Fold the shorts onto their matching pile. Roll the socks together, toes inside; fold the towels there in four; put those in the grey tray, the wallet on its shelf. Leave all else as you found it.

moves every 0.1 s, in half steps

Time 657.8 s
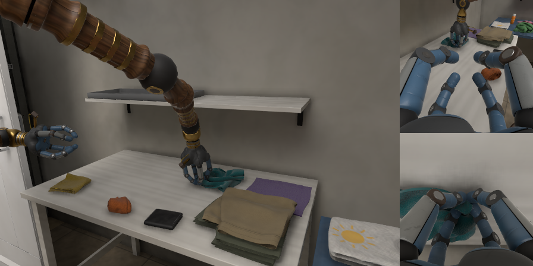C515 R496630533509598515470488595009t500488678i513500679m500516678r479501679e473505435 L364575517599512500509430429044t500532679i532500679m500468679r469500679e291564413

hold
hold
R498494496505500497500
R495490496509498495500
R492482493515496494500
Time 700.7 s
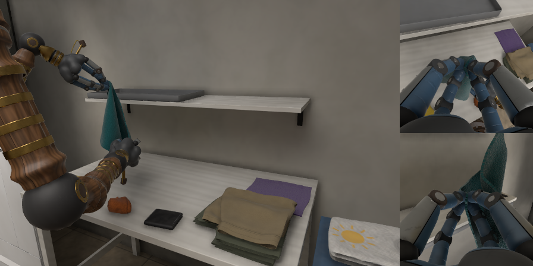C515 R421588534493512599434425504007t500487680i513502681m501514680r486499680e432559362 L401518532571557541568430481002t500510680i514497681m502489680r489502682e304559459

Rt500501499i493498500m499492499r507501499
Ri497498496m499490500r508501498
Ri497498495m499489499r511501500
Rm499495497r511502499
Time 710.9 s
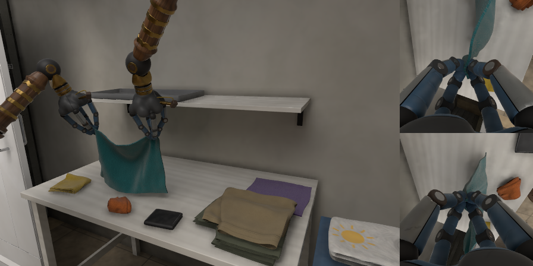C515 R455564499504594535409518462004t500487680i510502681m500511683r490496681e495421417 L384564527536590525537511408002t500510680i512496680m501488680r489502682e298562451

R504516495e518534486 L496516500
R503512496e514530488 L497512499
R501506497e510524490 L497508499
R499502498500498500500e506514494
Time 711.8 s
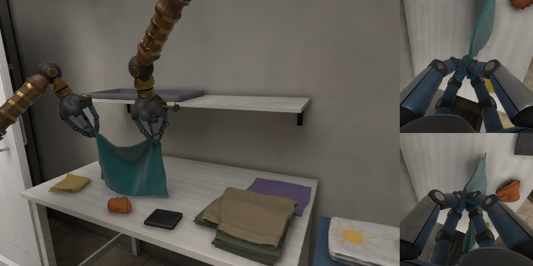C515 R456567498503594535409517462004t500487680i510502681m500511683r490496681e499428413 L384566527535590525537511408002t500510680i512496680m501488680r489502682e298562449

hold
hold
R501498497e502506499 L495498498
R503498496e508512489 L493500499
R505498493e511516483 L493500499497500499500
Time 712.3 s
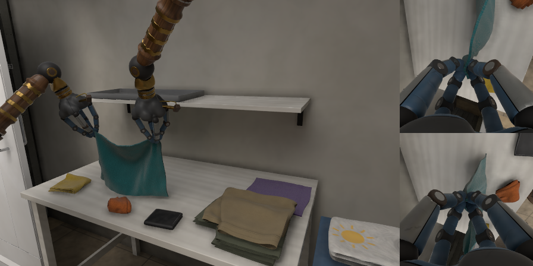C515 R457567498503594535409517462004t500487680i510502681m500511683r490496681e500429412 L383566527535590525537511408002t500510680i512496680m501488680r489502682e298562449

R509498491498500501500e509514484 L490500498
R511498492e509514484 L488498499
R509498491e510514481 L490500498498502501500
R507498492e510514481 L491500500
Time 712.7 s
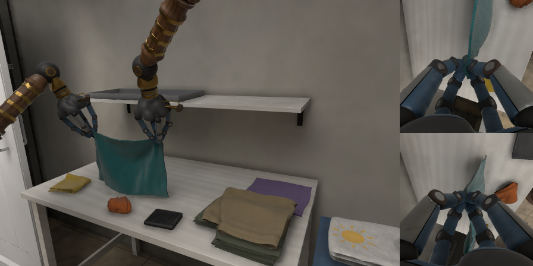C515 R460566496503594534409517461004t500487680i510502681m500511683r490496681e502432407 L382567527535591523537509407002t500510680i512496680m501488680r489502682e297562449

R507498492498500501500e508514485 L491500500498500501500
R510498493 L490498498
R511500492498502501500 L490498498
R509498491 L489500501
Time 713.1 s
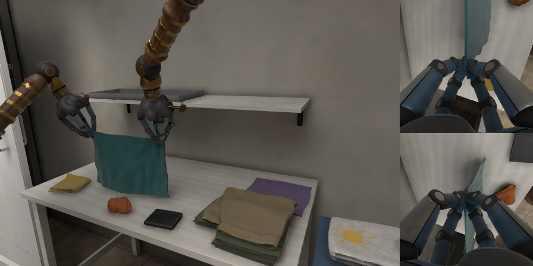C515 R462567495502594533409515462004t500487680i510502681m500511683r490496681e503434403 L380567527535591523537509407002t500510680i512496680m501488680r489503682e297562449

R505498493 L489500501497500499500
R504498495
R504498495 L493498499
hold
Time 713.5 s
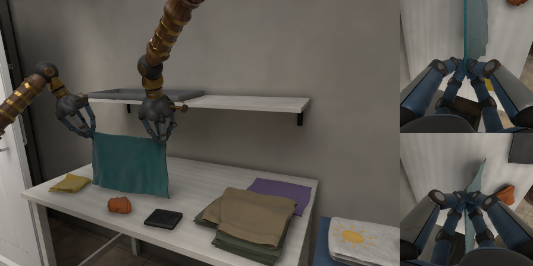C515 R463567494502594533409515462004t500487680i510502681m500511683r489496681e504433402 L380567527535591521536508407002t500510680i512496680m501488680r489503682e297562449

hold
hold
hold
hold
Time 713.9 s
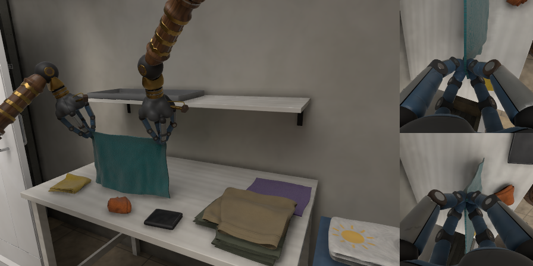C515 R464567494502594533409515462004t500487680i510502681m500511683r489496681e504433402 L380567527535591521536508407002t500510680i512496680m501488680r489503682e297562449

hold
hold
hold
hold
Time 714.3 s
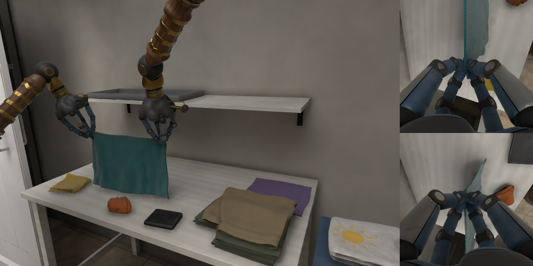C515 R464567494502594533409515462004t500487680i510502681m500511683r489496681e504433402 L380567527535591521536508407002t500510680i512496680m501488680r489503682e297562449

hold
hold
hold
hold
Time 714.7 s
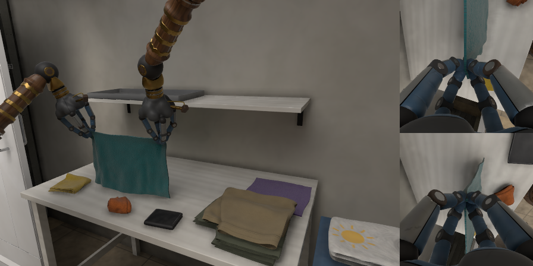C515 R464567494502594533409515462004t500487680i510502681m500511683r489496681e504433402 L380567527535591521536508407002t500510680i512496680m501488680r489503682e297562449

hold
hold
hold
hold
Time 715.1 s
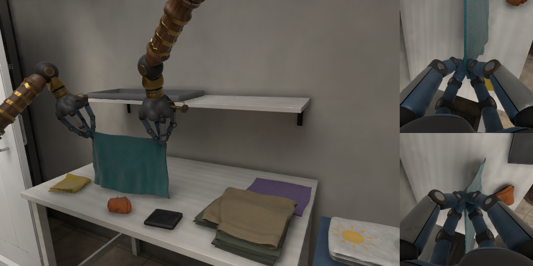C515 R464567494502594533409515462004t500487680i510502681m500511683r489496681e504433402 L380567527535591521536508407002t500510680i512496680m501488680r489503682e297562449

hold
hold
hold
hold
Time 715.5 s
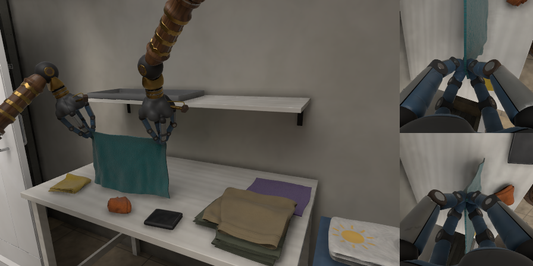C515 R464567494502594533409515462004t500487680i510502681m500511683r489496681e504433402 L380567527535591521536508407002t500510680i512496680m501488680r489503682e297562449

hold
hold
hold
hold
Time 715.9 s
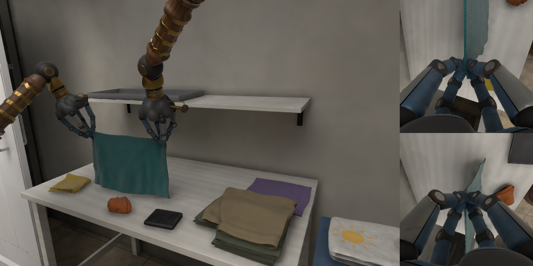C515 R464567494502594533409515462004t500487680i510502681m500511683r489496681e504433402 L380567527535591521536508407002t500510680i512496680m501488680r489503682e297562449

hold
hold
R502504504 L495504507
R503510510 L498508513
R504514516501500497500 L501514520
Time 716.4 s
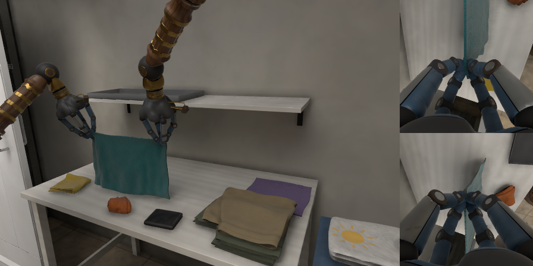C515 R464568495502594533409515462004t500487680i510502681m500511683r489496681e504434403 L380568528535591521536508407002t500510680i512496680m501488680r489503682e297562449

R507518521502500495500 L504518525501498502500
R508522523502500495500 L505520527
R509522522503500496500 L506518524
R507520521503500496500 L505518522
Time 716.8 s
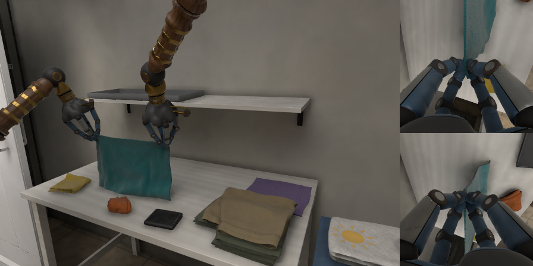C515 R466573500504594534409517462004t500487680i510502681m500511683r489496681e503439407 L382573534534592521537508407002t500510680i512496680m501488680r489503682e297562453

R507520521 L503520523
R509520522 L504520525504500500500
R509520522501502497500 L504522525
R508520523 L503522523
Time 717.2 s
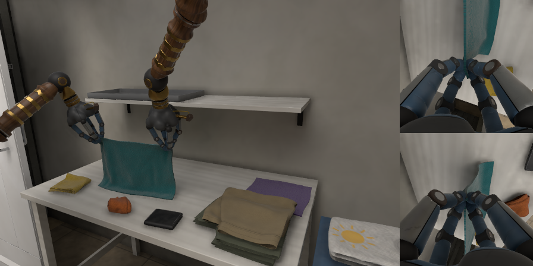C515 R468577505504594535409518462004t500487680i510502681m500511683r489496681e502444410 L384577538534591523537509407002t500510680i512496680m501488680r489503682e297561455

R508522523501500497500e498536513 L503520523502498499500
R509522522501500497500e502550504 L506520524e501496506
R510520519503502496500e499544507 L505520522e499496519
R510522519e494532514 L505520522503500501500e496496522
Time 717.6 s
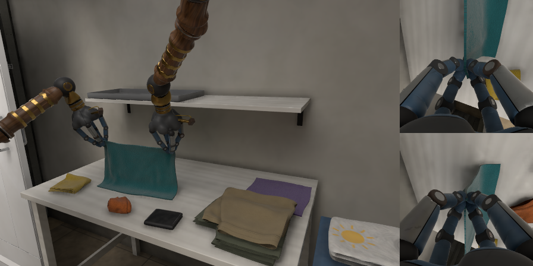C515 R470582510506593535409520463004t500487680i510502681m500511683r489496681e502452412 L386583544534591523537510408002t500510680i512496680m501488680r489503682e297560457

R509522522 L502520526
R508520523501500497500 L504522525504498498500
R507520521502500495500 L504520525
R509520520 L503520523503500501500
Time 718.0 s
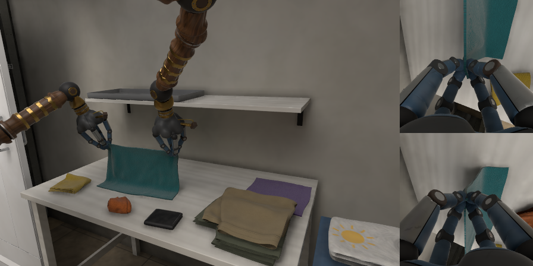C515 R472587516507593536410521463004t500487680i510502681m500511683r489496681e500457416 L388588549533591525538511408002t500510680i512496680m501488680r489502682e297559460

R511520521 L504518525503500501500
R509520522504502498500 L506520524
R509522522 L506520524504498498500
R509522522e490540512 L503520523
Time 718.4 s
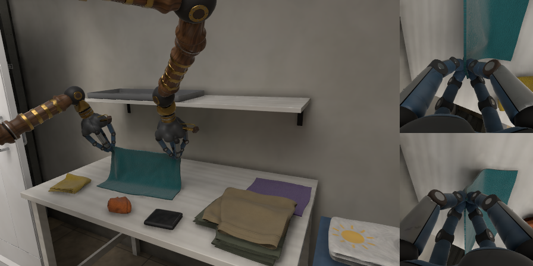C515 R474593521508593537410522464004t500487680i510502681m500511683r489496681e498462419 L390593555533591526538513408002t500510680i512496680m501488680r489502682e298558463

R509520520501500497500e491554505 L503520523
R508522519503500496500 L504520525504500500500
R511522521 L503520523
R510522519 L505522522
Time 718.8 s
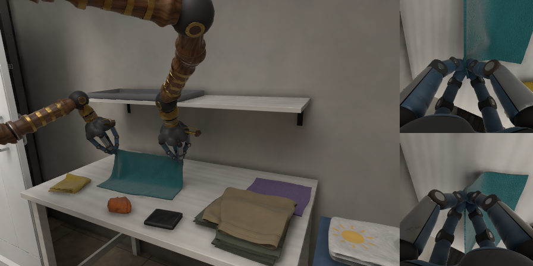C515 R476598526509592538410524464004t500487680i510502681m499511683r489496681e497470420 L392598560533590528538514409002t500510680i512496680m501488680r489502682e299557466

R509522520503502496500 L504522525504500498500
R509522520 L503522523
R509522520 L504522520
R510522519503500496500 L504522520504500498500
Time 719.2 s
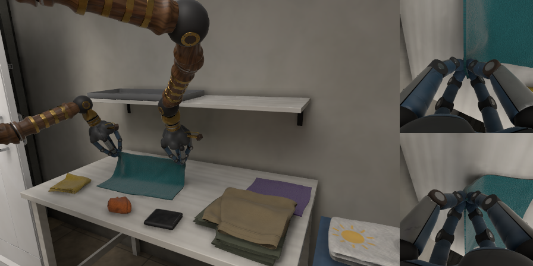C515 R478603531510592539410525464004t500487680i510502681m500511683r489496681e494475424 L394603565533590529538515409002t500510680i512496680m501488680r489502682e299555469

R509522518 L503522523
R507520517 L504518520
R507516514502500499500 L502514517
R507512510 L499512512502498499500
